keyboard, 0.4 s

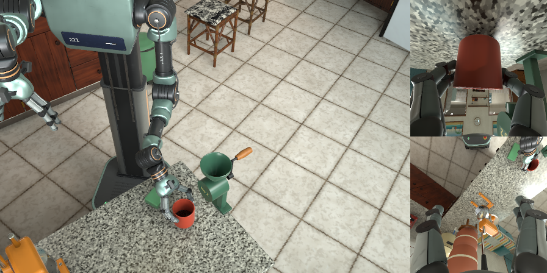R -431 728 695, 0 100 0, 99 0 -12, 126, tips 0 -75 146, 12 74 147, -12 74 147. L -32 1219 725, 53 69 -50, 69 0 72, 72, tips 0 46 145, 12 -44 147, -12 -43 147. Camera 2170, 3 74 67, 100 -4 0

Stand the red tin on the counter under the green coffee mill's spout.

L> d55 f1 w12 q15 x15
